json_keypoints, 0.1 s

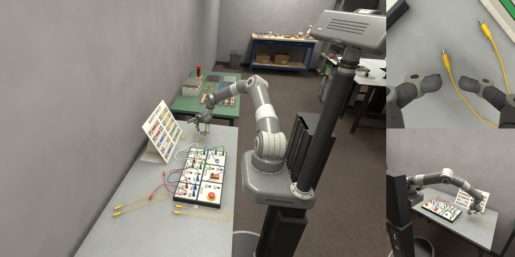R 426 -579 935, 29 10 -95, 62 -78 11, 22, tips 0 -24 158, 30 124 157, 0 21 160, -30 122 159. Base. Camera 303 886 1844, 10 -85 -51, -99 -13 2
{"arm": {"points": [391.1, -590.3, 1048.7, 412.9, -562.1, 932.2, 439.2, -595.0, 936.9], "thumb": [0.0, -24.2, 158.0], "index": [30.3, 124.5, 156.9], "middle": [0.0, 21.4, 160.0], "ring": [-30.3, 122.5, 159.0]}, "base": [0.0, 0.0, 0.000]}

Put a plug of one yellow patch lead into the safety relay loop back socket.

{"arm": {"points": [370.2, -606.5, 1039.5, 406.3, -566.7, 930.1, 432.6, -599.6, 935.1], "thumb": [0.0, -24.1, 158.1], "index": [30.3, 124.5, 156.8], "middle": [0.0, 21.8, 159.9], "ring": [-30.3, 125.4, 156.2]}}
